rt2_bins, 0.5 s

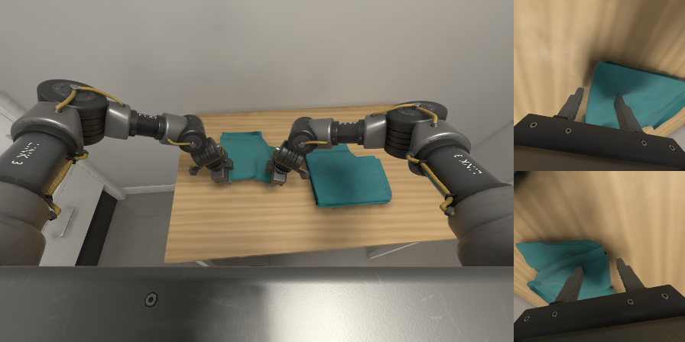R 518 -57 45, 21 20 -96, -97 13 -19, 60. L 529 110 42, 20 -21 -96, 98 8 18, 56. Base. Head 0 58. Camera 119 0 725, 53 0 -85, 0 -100 0

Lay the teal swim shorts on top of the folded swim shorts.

0 129 128 116 128 128 128 116 129 128 118 128 128 128 126 128 128 128 128 128
